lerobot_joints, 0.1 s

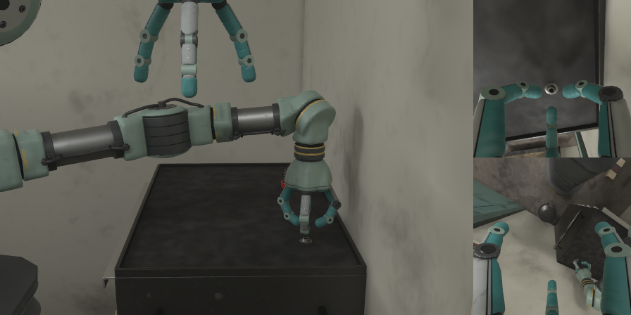R joints 145 -13 -126 34 -83 148 73, 451 48 385, 0 0 -100, 0 100 0, 142, tips 0 -82 147, 71 41 147, -71 41 147. L joints 95 29 -89 31 -130 117 -22, 656 396 30, 0 0 -100, 96 28 0, 36, tips 0 26 133, 22 -13 133, -22 -13 133. Torso joints 350. Camera 492 -645 474, 2 96 -27, 100 -2 0
{"right_j1.pos": 145.0, "right_j2.pos": -12.7, "right_j3.pos": -126.3, "right_j4.pos": 34.5, "right_j5.pos": -82.6, "right_j6.pos": 147.6, "right_j7.pos": 72.8, "right_grip.pos": 100, "right_thumb_x.pos": 0.0, "right_thumb_y.pos": -81.8, "right_thumb_z.pos": 146.7, "right_index_x.pos": 70.7, "right_index_y.pos": 40.8, "right_index_z.pos": 146.7, "right_middle_x.pos": -70.7, "right_middle_y.pos": 40.8, "right_middle_z.pos": 146.7, "left_j1.pos": 95.0, "left_j2.pos": 29.3, "left_j3.pos": -89.1, "left_j4.pos": 30.5, "left_j5.pos": -129.9, "left_j6.pos": 116.7, "left_j7.pos": -21.7, "left_grip.pos": 25, "left_thumb_x.pos": 0.0, "left_thumb_y.pos": 26.1, "left_thumb_z.pos": 132.8, "left_index_x.pos": 22.4, "left_index_y.pos": -12.9, "left_index_z.pos": 132.7, "left_middle_x.pos": -22.1, "left_middle_y.pos": -13.2, "left_middle_z.pos": 133.0, "t1.pos": 349.8}

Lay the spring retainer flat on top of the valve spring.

{"right_j1.pos": 145.0, "right_j2.pos": -12.7, "right_j3.pos": -126.3, "right_j4.pos": 34.5, "right_j5.pos": -82.6, "right_j6.pos": 147.6, "right_j7.pos": 72.8, "right_grip.pos": 100, "right_thumb_x.pos": 0.0, "right_thumb_y.pos": -81.8, "right_thumb_z.pos": 146.7, "right_index_x.pos": 70.7, "right_index_y.pos": 40.8, "right_index_z.pos": 146.8, "right_middle_x.pos": -70.7, "right_middle_y.pos": 40.8, "right_middle_z.pos": 146.8, "left_j1.pos": 94.9, "left_j2.pos": 30.1, "left_j3.pos": -88.9, "left_j4.pos": 32.2, "left_j5.pos": -130.0, "left_j6.pos": 116.7, "left_j7.pos": -20.8, "left_grip.pos": 25, "left_thumb_x.pos": 0.0, "left_thumb_y.pos": 26.4, "left_thumb_z.pos": 132.9, "left_index_x.pos": 22.9, "left_index_y.pos": -13.3, "left_index_z.pos": 133.1, "left_middle_x.pos": -21.4, "left_middle_y.pos": -12.8, "left_middle_z.pos": 132.7, "t1.pos": 349.8}
